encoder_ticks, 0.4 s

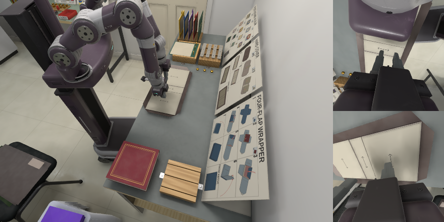R joints -4 54 8 114 -63 -14 83, 438 -117 876, 16 22 -96, -25 -93 -26, 0. L joints -30 41 24 89 -3 22 -72, 437 -27 928, 8 -2 -100, -96 27 -8, 28. Torso joints 796. Base. Camera 495 -797 1604, -4 61 -79, 100 2 -3
2004,2659,2136,3346,1329,1894,2998,0,1702,2511,2319,3057,2010,2302,1228,28,796,0,0,2048

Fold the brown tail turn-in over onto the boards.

2004,2671,2151,3325,1352,1890,2974,0,1704,2504,2332,3074,2007,2279,1228,23,796,0,0,2048
